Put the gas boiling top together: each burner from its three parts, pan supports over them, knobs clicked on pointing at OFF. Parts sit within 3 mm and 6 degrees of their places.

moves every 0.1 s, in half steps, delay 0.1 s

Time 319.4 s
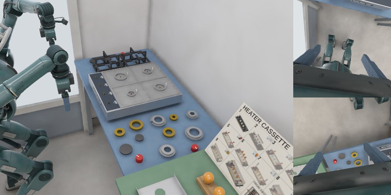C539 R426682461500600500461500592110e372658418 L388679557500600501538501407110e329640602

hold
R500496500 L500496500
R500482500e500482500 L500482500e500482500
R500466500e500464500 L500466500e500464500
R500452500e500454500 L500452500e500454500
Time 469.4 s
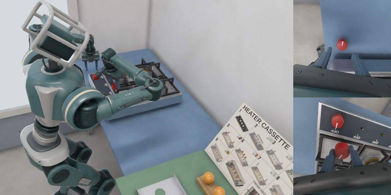C539 R466723548512598516417500556036e518682488 L423750625500600501598500521054e350678607

R422552549502468501500
R450554531500476500500
R478544513500484500500
R496526505502492501500
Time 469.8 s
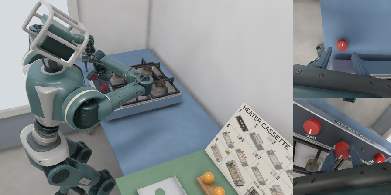C539 R452733557508598518408501538036e507686502 L422751625500600500597500522054e351679607

hold
hold
hold
R501512496501500498500 L500530500
R500524494 L500560500
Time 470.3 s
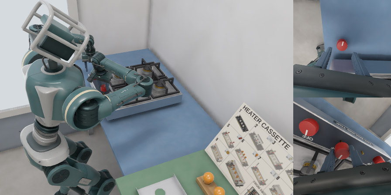C539 R452735557507598519407500536036e507688501 L423751625500600500597500522054e351679607

R500528497 L497570500
R501524498 L499558502
R501522498 L500540500e513500503
R500522500 L501522498500500500472e510498503
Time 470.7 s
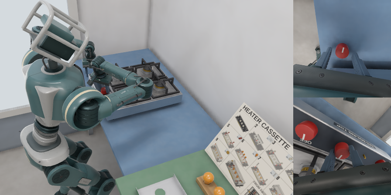C539 R452740557508598519407500536036e508690501 L422763625500600500597500522054e353682608

R500522500 L500508500
R500520500
R500520500
R500524500
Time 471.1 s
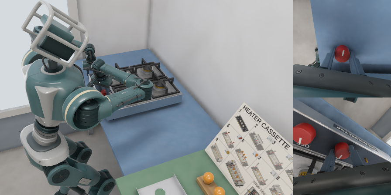C539 R452744557508598520407500536036e508692501 L423766625500600500597500522037e355681609

hold
R501520498
R501514498
R501506498
R500502500
R500498500
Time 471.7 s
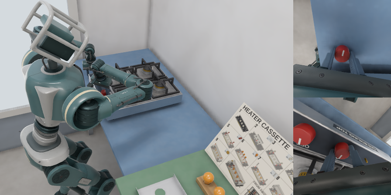C539 R452744557508598520407500536036e508692501 L422766625500600500597500522037e354681609

hold
hold
R500500500500500500513 L500490500500502500500
L500474500500508500500
R501502498 L500450500500522500500
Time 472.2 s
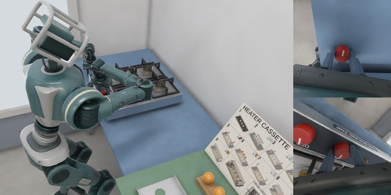C539 R452744557508598520407500536046e508692501 L422765625500600500598500521037e354681609

L501430498500534500500
R500498500 L505418494500542500500
R500494500 L506418487500544500500
R500480500 L512424471500546500500
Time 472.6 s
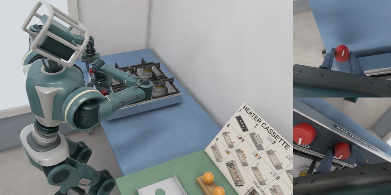C539 R452744557508598520407500536049e508692501 L423750624500600500600500496037e351679607

R501462498500502500521 L519432456499546502500
R512432489497508500500 L526444441499544502500e516474503
R529412475493516502500 L530456431500544500500
R553410456492522504500 L531468426500546500500
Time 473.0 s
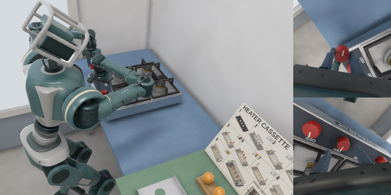C539 R454733555508598518408501540065e508688500 L427736614500600500593500464037e351675607

R571424437490522505500e547458438 L533476423499546502500
R585442428490522505500e555454416 L535484422499544502500
R590454421492524506500 L534490419498544499500
R591464420492524506500e549468392 L533496421498544499500
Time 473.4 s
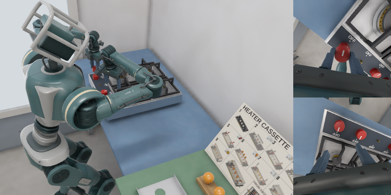C539 R469718542507599511416500554070e518678488 L434732598499600500576501435037e358671609

R594472420490524505500e541470386 L533502421500546500500
R597478417490524505500e533480381 L532512425500544500500
R597482417492522506500 L528522432499540502500
R593484421492522506500 L520524454497530500500
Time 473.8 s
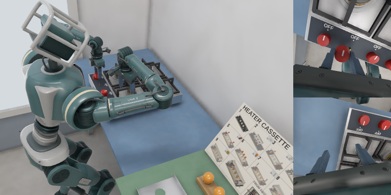C539 R489712524504600505426500568070e527673464 L441733581499600500551501414037e370668610

R586490426493520505500 L511522475498520499500
R563494444495516503500 L503512490
R542496462496510502500 L501504496
R520500483 L500500500500500500500
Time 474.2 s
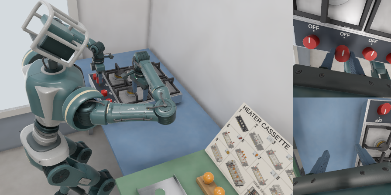C539 R504710511501600501436500577070e529675443 L443737576499600499540500408037e377668611

R507502495499502502500
hold
hold
L500512503502500501500
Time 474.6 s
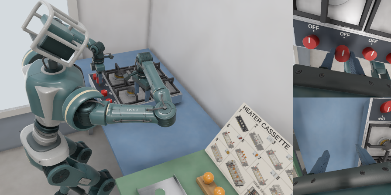C539 R506710509500600500437500577070e529675440 L443737576499600499540500408037e377669611

L500522503500502503500
L502526501
L500522500
L498522499
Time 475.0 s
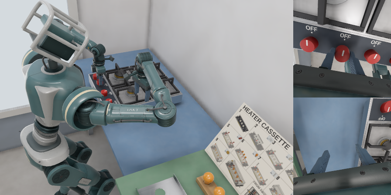C539 R506710509500600500437500577070e529675441 L443741577498600499539500408037e378670611

L500522500
L500522500
L500520500
L500520500
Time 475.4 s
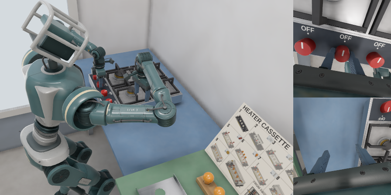C539 R506710509500600500437500577070e529675441 L443745576498600500539500408037e379672611

R502500501 L499524502
L500522503
L500518503
L499508502
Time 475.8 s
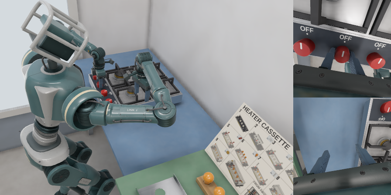C539 R506710509500600500437500577070e529675441 L443746576498600500539500408037e379673611

L499502502
L499496502
L500492503
hold
hold
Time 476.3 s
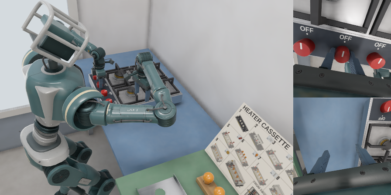C539 R506710509500600500437500577070e529675441 L443746576498600499539500408037e379673611

L500494503500500500512
L500496503
L500498500
hold
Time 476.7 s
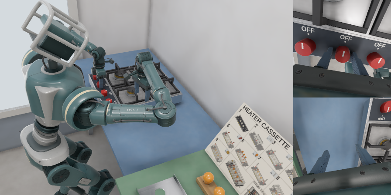C539 R506710509500600500437500577070e529675441 L443745577498600499539500408049e378672611

L498498499
L498494499e503488497
L500480500e500484497
L499464502500500500521
L487438515
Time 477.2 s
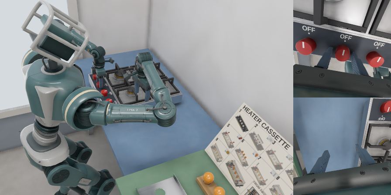C539 R506710509500600500437500577070e529675441 L443743577498600500539500408049e378671611

L473418532501500498500
L457410550
L447414560
L443420564498500499500
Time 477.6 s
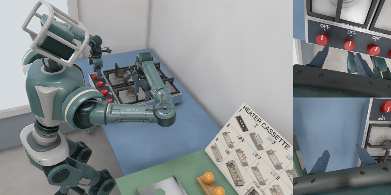C539 R506710509500600500437500577070e529675441 L438727583499600500539501408070e367667610

L446430561
L457450550500500500500
L472468534
L489486517
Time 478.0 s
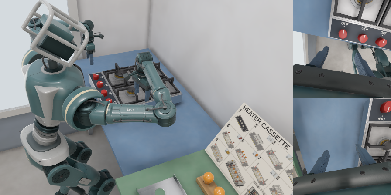C539 R506710509500600500437500577070e529675441 L427713595500600499539499408070e352668607

L498496506
hold
L500500500
hold
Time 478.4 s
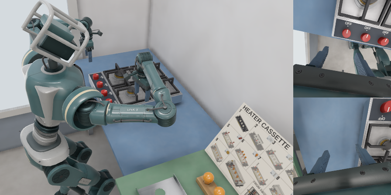C539 R506710509500600500437500577070e529675441 L425711597500600500539500408070e351669606

hold
hold
hold
hold
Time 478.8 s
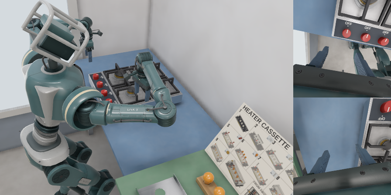C539 R506710509500600500437500577070e529675441 L425711597499600500539500408070e351669606

hold
hold
hold
hold
